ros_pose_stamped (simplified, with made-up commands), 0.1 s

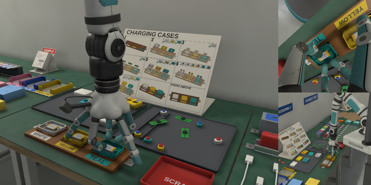R 404 73 30, 0 0 -100, 93 37 0, 28, tips 0 -22 133, 106 -34 134, 13 17 134, -14 18 134, -107 -35 134. Base. Camera 136 -395 370, 57 74 -35, 79 -61 2
pose: {position: {x: 0.4038, y: 0.0731, z: 0.0299}, orientation: {x: -0.562, y: -0.827, z: 0.002, w: 0.001}}
gripper: {position: 0.0282}
thumb: {thumb_x: 0.0000, thumb_y: -0.0216, thumb_z: 0.1334}
index: {index_x: 0.1060, index_y: -0.0340, index_z: 0.1344}
middle: {middle_x: 0.0133, middle_y: 0.0174, middle_z: 0.1336}
ring: {ring_x: -0.0135, ring_y: 0.0182, ring_z: 0.1342}
little: {little_x: -0.1073, little_y: -0.0352, little_z: 0.1340}
base: {forward: 0.0000, left: 0.0000, turn_left: 0.000}

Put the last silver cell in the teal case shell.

pose: {position: {x: 0.4184, y: 0.0748, z: 0.0392}, orientation: {x: -0.562, y: -0.827, z: 0.002, w: 0.000}}
gripper: {position: 0.0141}
thumb: {thumb_x: 0.0000, thumb_y: -0.0136, thumb_z: 0.1274}
index: {index_x: 0.1080, index_y: -0.0351, index_z: 0.1334}
middle: {middle_x: 0.0073, middle_y: 0.0104, middle_z: 0.1276}
ring: {ring_x: -0.0075, ring_y: 0.0112, ring_z: 0.1282}
little: {little_x: -0.1073, little_y: -0.0352, little_z: 0.1330}
base: {forward: 0.0001, left: 0.0001, turn_left: 0.000}
